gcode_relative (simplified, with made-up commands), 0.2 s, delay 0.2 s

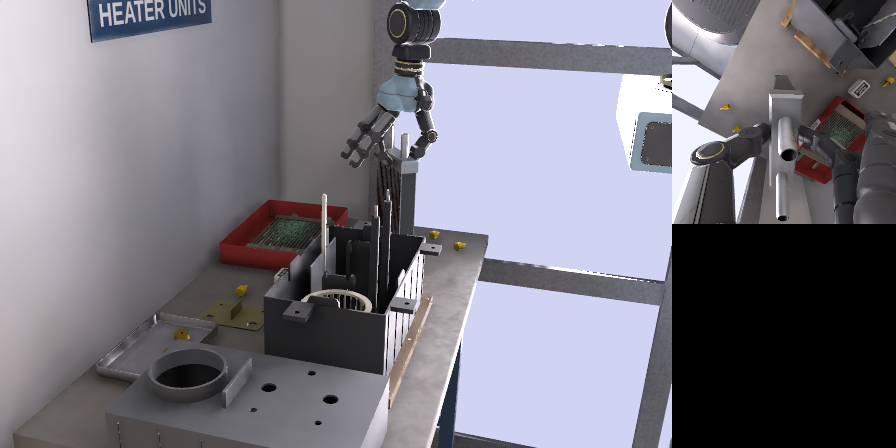R 584 -215 257, 5 0 -100, 83 56 4, 31, tips 0 -28 175, 30 110 169, 0 26 177, -30 111 168. Base. Camera 276 1221 651, 28 -89 -35, -95 -30 2

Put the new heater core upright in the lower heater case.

G91 G1 X0.7 Y5.8 Z44.7 A-0.2 B-0.2 C-0.6 S15.7
M100 (ring) 0.0 -5.0 2.5
